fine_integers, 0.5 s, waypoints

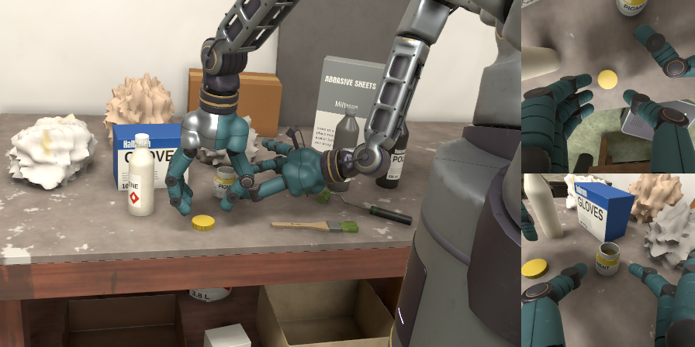R 566 -577 837, 90 -16 -40, -12 -99 11, 90, tips 0 -60 232, 37 161 210, 0 58 235, -37 161 210. L 611 -380 862, 7 -7 -100, -96 -28 -5, 65, tips 0 48 232, 37 -46 234, 0 -46 235, -37 -46 234. Camera 272 740 1450, 17 -90 -40, -97 -23 10
56597,-57655,83711,25006,-587,16209,8953,0,-6007,23186,3685,16087,20970,0,5777,23474,-3685,16082,20972,61101,-38002,86182,24969,-18795,1482,6526,0,4791,23174,3685,-4579,23439,0,-4565,23461,-3685,-4574,23423

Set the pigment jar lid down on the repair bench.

52888,-57009,87183,25763,-1176,15616,9083,0,-6051,23189,3685,16553,20514,0,5889,23474,-3685,16549,20517,59711,-36587,91102,24826,-18704,2707,6545,0,4843,23184,3685,-4590,23431,0,-4554,23469,-3685,-4614,23431
